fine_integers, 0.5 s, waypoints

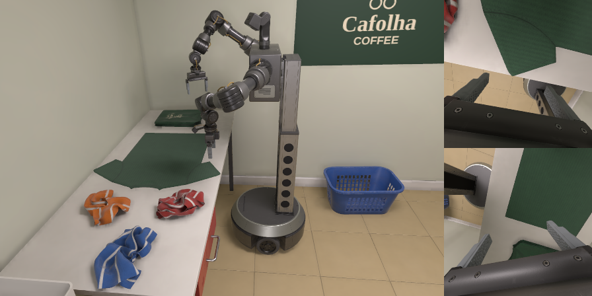R 471 -1 1145, -1 4 -100, 86 52 1, 110. L 326 436 941, 0 -1 -100, -1 -100 1, 110. Base. Camera 66 1893 1723, 12 -88 -46, -99 -12 -4
47147,-62,114496,-15298,-27066,-461,11000,32558,43630,94128,31364,-84,-20,11000,0,0,0

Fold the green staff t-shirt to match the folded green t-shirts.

46578,-1565,106176,-24848,-18501,-182,11000,32542,43629,94128,31365,-88,-20,11000,-4,0,-1
